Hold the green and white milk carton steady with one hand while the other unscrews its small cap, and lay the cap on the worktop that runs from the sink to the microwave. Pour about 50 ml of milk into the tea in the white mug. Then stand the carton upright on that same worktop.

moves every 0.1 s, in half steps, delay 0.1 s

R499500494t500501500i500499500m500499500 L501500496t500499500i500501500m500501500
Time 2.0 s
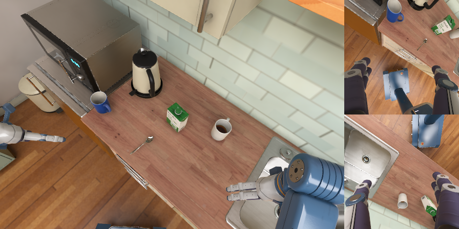C562 R566640262501600498400501507126t500425646i512574647m488574647e536619192 L402652309535590526593470480126t500575645i512426647m488426647e378612209

R496504501500506502500t500505500i500495500m500495500 L501498496502506501500t500488500i500512500m500512500
R489516515503514505500 L501500498505514503500
R483528531504522509500t500501500i500499500m500499500 L504502499507524503500t500489500i500511500m500511500
R477534542503530514500t500508502i500495501m500495501 L506504501509532504500t500493499i500511499m500511499
R476536545503534514500t500501500i500499500m500499500 L506504501512536505500t500494500i500511500m500511500
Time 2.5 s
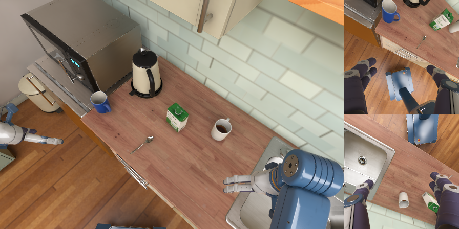C562 R563644267496600500402496519124t500429646i512570647m488570647e537619194 L403652310537590524590472467107t500562646i512439647m488439647e379612210

R476536545502534516500t500508502i500493502m500493502 L506504501512538507500t500494500i500511500m500511500
R477532540502532518500t500513502i500489502m500489502 L508504498512538505500t500494500i500505500m500505500
R475532541500534518500t500497499i500502499m500502499 L508504498512538505500t500493500i500504500m500504500
R476530539500534518500i500505498m500505498 L508504498512538505500t500498500i500501500m500501500
R476530539500532518500 L506504499514538505500t500496501i500508500m500508500
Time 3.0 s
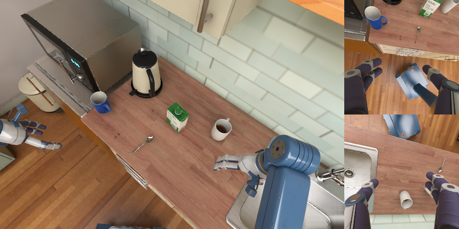C562 R557652280482598504414482547109t500437648i512563648m488563648e537622202 L405654311539590521575482436086t500553646i512450647m488450647e379613213

R478528536498532519500 L506506501514538505500t500497500i500501500m500501500
R478528536498532519500 L508504500512538505500t500497500i500502500m500502500
R478528536496532519500 L508504500512538505500t500487499i500507500m500507500
R478526536496532519500 L508504498512536505500t500499500i500499500m500499500
R478526536496532519500 L508506498512536505500
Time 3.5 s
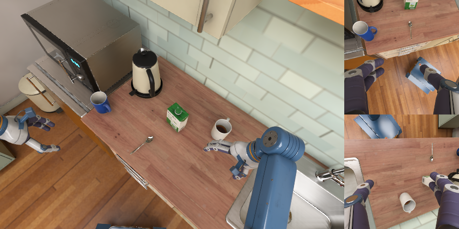C562 R551659292467594509435471570121t500430646i512568647m488568647e538626210 L407655312542589517549494413072t500545646i512456647m488456647e380615216

R478526536496532519500 L508504498512538505500t500505500i500495500m500495500
R480526536496532519500 L506504499514538505500
R480526536496532519500 L508504498514538505500
R478526536494532520500 L508504498512538505500
R478524536494532520500 L508504498512538505500
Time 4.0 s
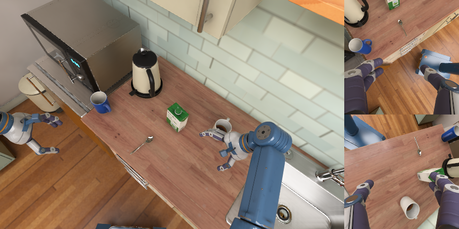C562 R546666304455588516463465586121t500430646i512568647m488568647e539631217 L409657312542590512516506402080t500549646i512452647m488452647e381616220

R478524538496532519500 L506506501512536505500
R478524538496532519500 L506504499514536505500
R480522536494532520500 L508504498514536505500
R480522536494532520500 L509504496512538505500
R480522536494532520500 L508506498512538505500
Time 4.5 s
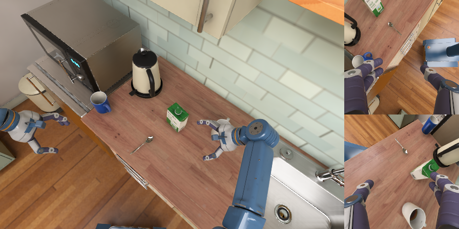C562 R540671316446580525495467594121t500430646i512568647m488568647e539635223 L411658313541591508482517403080t500549646i512452647m488452647e384617223

R478522536494532520500 L508504498512538505500
R478522536494532520500 L508504498511536504500
R480520536496532519500 L508504498511536504500
R480520538496532519500 L508506498512538505500
R480520538494532520500 L508506498512538505500
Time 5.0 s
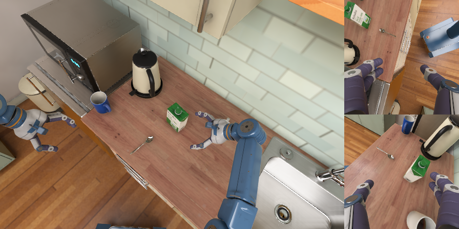C562 R535677329441572537527474593121t500430646i512568647m488568647e538639227 L413660314539592504450524417080t500549646i512452647m488452647e386619227

R480520536494532518500 L508506498511538504500
R480520536494532518500 L507504496513538503500
R480518536494532520500 L507506496514538505500
R480520538494532520500 L507506496512538505500
R482518537496532519500 L510506498512538505500
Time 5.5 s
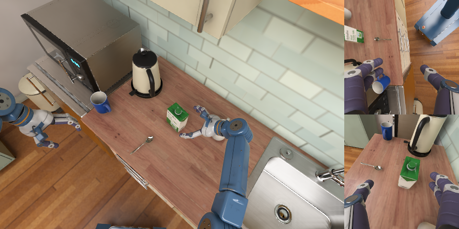C562 R530682341441564549555486583121t500430646i512568647m488568647e536641231 L415661315536593501424530442080t500549646i512452647m488452647e389621230

R481520540496532519500 L508506498511538504500
R481516533496530517500 L505504497509534504500
R483512525497524515500 L505504495509526502500
R491508513498516509500 L504502493507518503500
R498504500499508504500 L502500491
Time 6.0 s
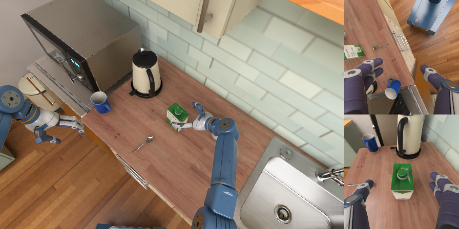C562 R526686352446558561574499567121t500430646i512568647m488568647e533643235 L417663316533595499410531469080t500549646i512452647m488452647e391623233

hold
hold
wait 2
R500498490
R500496490 L500500490
R500496490
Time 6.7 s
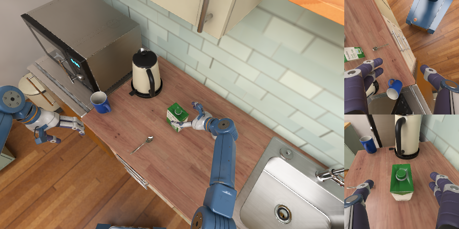C562 R526687352446558561575500566121t500430646i512568647m488568647e532643235 L417662316532595499409530471080t500549646i512452647m488452647e392623233

hold
hold
R500502492t500502500i500499500m500499500
R497518497505500503500t500513500i500488500m500488500
R494536501510500508500
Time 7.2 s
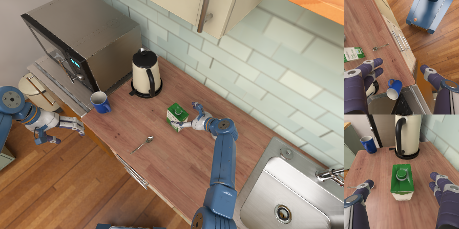C562 R526687352446558561575500566121t500430646i512568647m488568647e532643235 L417662316532595499409530471080t500549646i512452647m488452647e391623232

R492556508513502511500i500488500m500488500
R490564511515502513500t500505500i500488500m500488500 L501500494
R488566511515500513500t500504500i500489500m500489500
R488562509515500513500t500505500i500495500m500495500
R491552506513502511500t500506499i500496500m500496500
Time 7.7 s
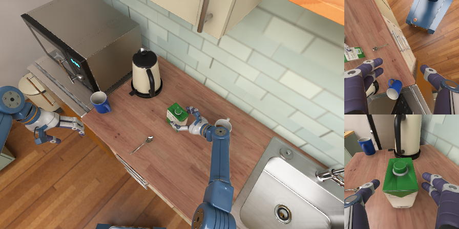C562 R523700356441545567575500566088t500444646i512550647m488550647e534648238 L417662316532595499409530471080t500549646i512452647m488452647e391623232

R493542504511502510500t500503500i500499500m500499500
R494530501508500506500t500503500i500493500m500493500
R496520499505500505500t500502500i500499500m500499500
R497510497t500504500i500497500m500497500
Rt500514499i500492499m500492499
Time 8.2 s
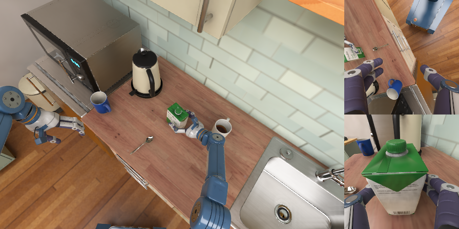C562 R521711359438535570575500566077t500450646i512544647m488544647e534656243 L417662316532595499409530471080t500549646i512452647m488452647e391623232

Rt500502500i500502500m500502500
Ri500503500m500503500
hold
Rt500504500i500495500m500495500 L499500494500502500500
Rt500505500i500495500m500495500 L501502494502508500500
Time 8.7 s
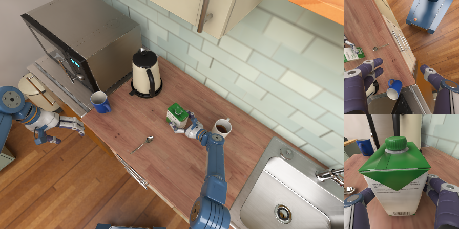C562 R521711359438535570575500566074t500454646i512545647m488545647e534657243 L417662316532595499409530471080t500549646i512452647m488452647e392623232

Ri500495500m500495500 L503502493504516501500
R500498492t500505500i500495500m500495500 L505504495507524503500
Rt500500499i500495500m500495500 L507504496509530504500
R503500493t500499500i500495500m500495500 L507506496509532504500
Ri500495500m500495500 L507504494509532504500
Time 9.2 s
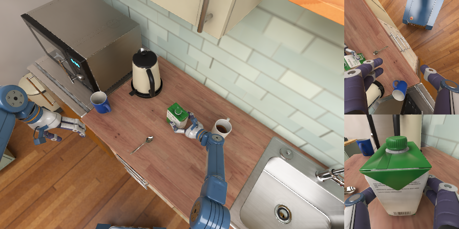C562 R521711359438535570575500566062t500459646i512538647m488538647e534656243 L418663316530595498405530488080t500549646i512452647m488452647e393624234

Ri500495500m500495500 L507504494509532502500
Ri500495500m500495500 L507504494509532502500
Rt500505500i500497500m500497500 L507506494509532504500
Rt500515498i500490498m500490498 L507506494509530504500
R500488492499500496500t500524495i500484496m500484496 L506504492509530504500
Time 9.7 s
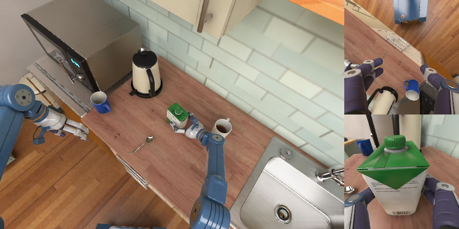C562 R521711359438535570575500566059t500457646i512533647m488533647e534657243 L420664317526596497405526518080t500549646i512452647m488452647e395625236

R496476493498500492500t500525494i500481495m500481495 L504504493509532502500
R482458492498498490500t500526494i500479495m500479495 L505504495509532502500
R460448489495494489500 L506504492509532504500
R433448485496488493500 L504504491509532504500
R413460480497482497500 L504506491509532504500
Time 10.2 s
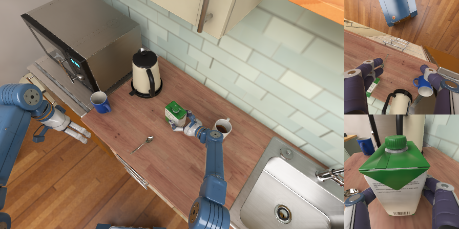C562 R518706359439540568573498568054t500461645i512532646m488532646e532652242 L422665318523597497414521546080t500549646i512452647m488452647e397627237

R404474478498480500500 L504506493509532502500
R401482474499478502500 L507506494509532502500
R404486469499478502500 L506504492509530504500
R403490463500476502500 L506504492509532504500
R406490461500476502500 L506502490509532504500
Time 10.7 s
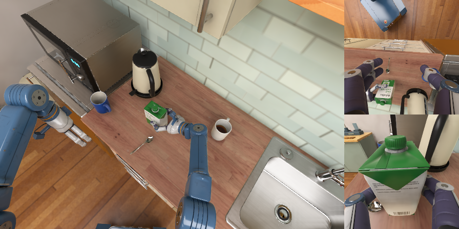C562 R493700354428543555560499580054t500461645i512532646m488532646e520646243 L423666319519598499430515570080t500549646i512452647m488452647e400627237

R407492456500476502500 L506504492509532502500
R411494453502474500500 L506504492509532502500
R410496449503474497500 L504504493509532504500
R411496447503472497500 L504504493509532504500
R415496444503470495500 L506504492509532504500
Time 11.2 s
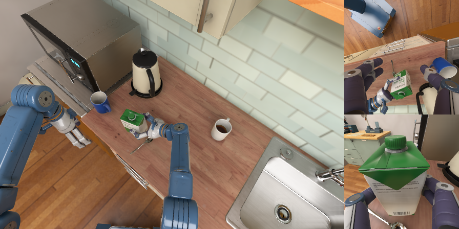C562 R469700344418543538541498591054t500461645i512532646m488532646e509642243 L425667320516599501453507588080t500549646i512452647m488452647e402628237

R416498442503468495500 L506504492509532504500
R414500442503468495500 L506504492509532504500
R413502445503468495500 L506504492507530503500
R414504449501468498500 L506504492507530503500
R426504458500472500500 L504504493507526503500
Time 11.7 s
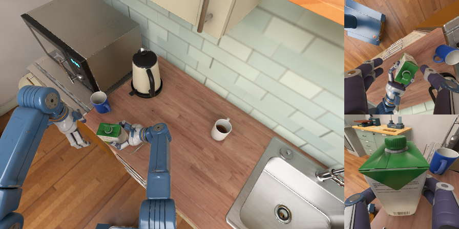C562 R446701331413547516514494599054t500461645i512532646m488532646e495641242 L427667322513599504480499598080t500549646i512452647m488452647e404628237

R444502470499478502500 L502504491507520503500
R469498481 L502502489504512501500
R491496488500496502500
hold
hold
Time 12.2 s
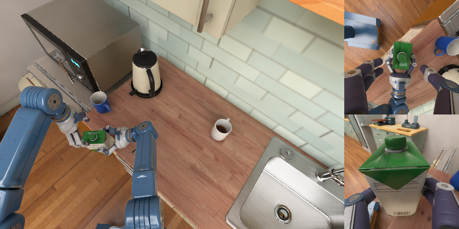C562 R434703325411547501499495600054t500461645i512532646m488532646e488645244 L428668322513599506495495600080t500549646i512452647m488452647e404628237

R500494492500500502500
Lt500498500i500501500m500501500
R500494492 L502508489t500487500i500512500m500512500
L504518489500498500500
L504530489500496500500i500512500m500512500
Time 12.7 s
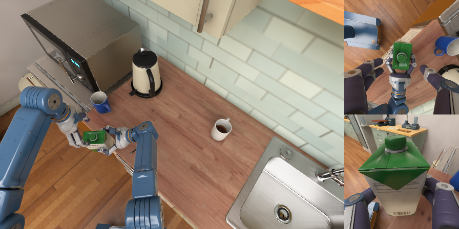C562 R434702325411546502499494600054t500461645i512532646m488532646e488645244 L428668322513599506494495600075t500546646i512454647m488454647e404628237

L504536489500496500500t500489500i500512500m500512500
L504536491502496500500t500497500i500502500m500502500
L504532493t500488497i500508498m500508498
L504528493t500496499i500503499m500503499
L504524493500500500500t500488497i500510498m500510498
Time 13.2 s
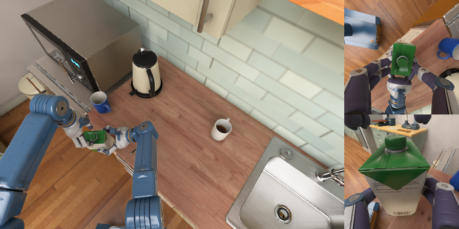C562 R434702325411546501499494600054t500461645i512532646m488532646e488645244 L429677322513599506491495599047t500532646i512468647m488468647e406627234

L503520493t500500501i500503501m500503501
L503516493t500493499i500505500m500505500
L500508492t500504502i500499501m500499501
L500502490
Lt500505502
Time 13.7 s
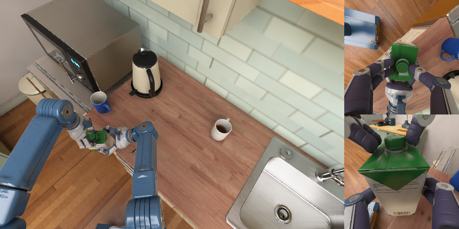C562 R434703325411546501499494600054t500461645i512532646m488532646e488645244 L430682323512599506491495599032t500524644i512475646m488475646e407627234

Lt500502500
Lt500498500i500501500m500501500
Lt500494499i500504500m500504500
Lt500495500
Lt500495500i500504500m500504500
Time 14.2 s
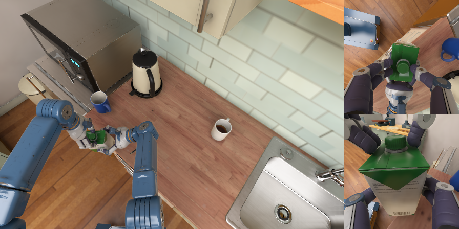C562 R434702325411546502499494600054t500461645i512532646m488532646e488645244 L430682322512599506491495599034t500526646i512475646m488475646e407627234

Lt500501500i500504500m500504500
Li500504500m500504500
Li500504500m500504500
Li500504500m500504500
Li500504500m500504500
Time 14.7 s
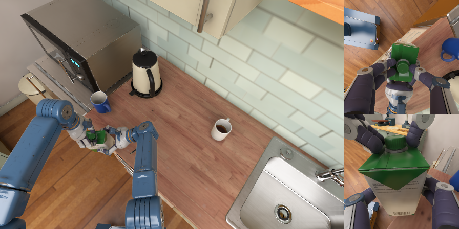C562 R434702325411546502499494600054t500461645i512532646m488532646e488645244 L430682322512599506491495599028t500525646i512481646m488481646e407627234

Lt500499500i500504500m500504500
Li500504500m500504500
Li500504500m500504500
Li500504500m500504500
Li500501500m500500499
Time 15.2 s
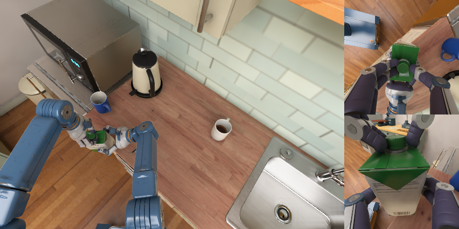C562 R434703325411546502499494600054t500461645i512532646m488532646e488645244 L430682322512599506491495599023t500525646i512486646m488486646e407627234

Lt500488496i500507497m500507497
Lt500479492i500513494m500513494
Lt500474488i500518491m500518492
Lt500476489
Lt500476490i500518492
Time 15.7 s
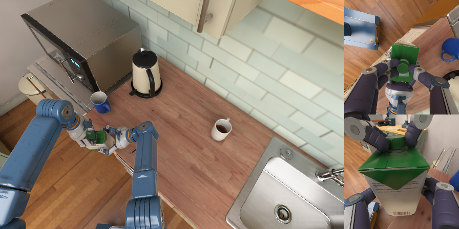C562 R434702325411546502499494600054t500461645i512532646m488532646e488645244 L430682322512599506491495599018t500522645i512488646m488488646e407627234

L500496492500490498500m500517493
L500496492498476499500
L500496492495454497500
L503498493493434496500
L503496493490416494500
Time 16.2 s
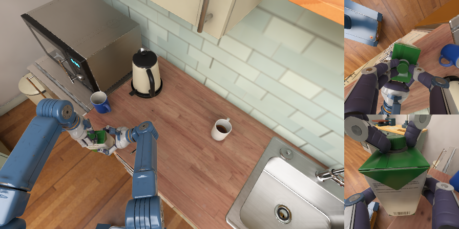C562 R434702325411546501499494600054t500461645i512532646m488532646e488645244 L430682322513599506474498596017t500522644i512488646m488488646e407627234

L501496494488402495500
L501496494486394493500
L501496494486394493500
L500496492486390493500
L500498492488392493500
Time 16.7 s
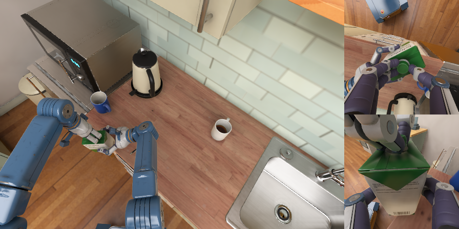C562 R434702325411546501499494600054t500461645i512532646m488532646e488645244 L430682323513599506410509542017t500522644i512487646m488488646e407627235

L500496492488392493500
L499496494486392493500
L499496494486392493500
L498498492486392493500
L498498492486392493500
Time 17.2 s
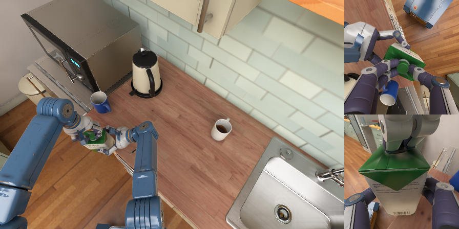C562 R434702325411546502499494600054t500461645i512532646m488532646e488645244 L430682323513599506415514449017t500522644i512487646m488488646e407628235

L498496492486390493500i500519491m500518492
L498496492486392493500
L496496491486392493500
L496498491486392493500
L498498490486394493500
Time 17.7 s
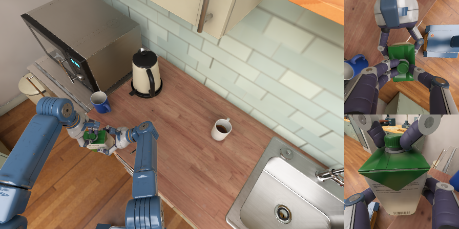C562 R434702325411546501499494600054t500461645i512532646m488532646e488645244 L430681324513599506497506400017t500522644i512487646m488488646e406628236

L498496490486390493500
L498496490486392493500
L500496490488392493500
L500498490488392493500
L499496488486392493500
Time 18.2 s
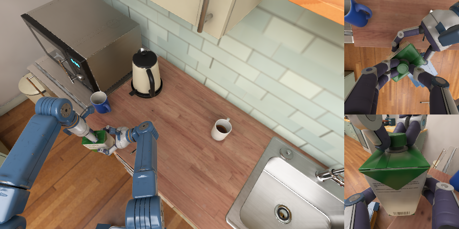C562 R434702325411546501499495600054t500461645i512532646m488532646e488645244 L429681324513599506581493441017t500522644i512487646m488488646e406627235

L499496488486394493500
L500496490486394493500
L502496489486392493500
L502496489488390493500
L502498489488394493500
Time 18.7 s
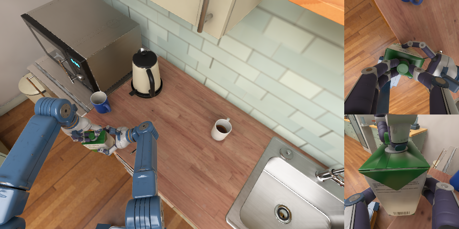C562 R434703325411546501499494600054t500461645i512532646m488532646e488645244 L429681323513599506593486535017t500522644i512487646m488488646e406627235

L502498489488404495500
L500498492490424494500
L500496492493450497500
L498488490498476499500
L498488490
